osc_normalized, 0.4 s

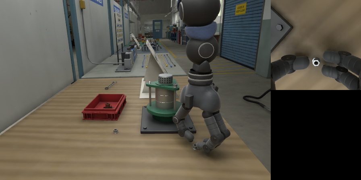R 342 -674 13, 1 0 -100, 51 86 1, 23, tips 0 -23 158, 15 22 160, -15 22 160. Base. Camera 857 -640 329, -88 -37 -29, -37 93 -4

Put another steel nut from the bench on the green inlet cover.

[0.001, 0.004, -0.062, 0.000, 0.000, 0.000, 0.70, 0.000, 0.000, 0.000, 0.000, 0.000, 0.000, 0.000, 0.000, 0.000, 0.000, 0.000, 0.000]
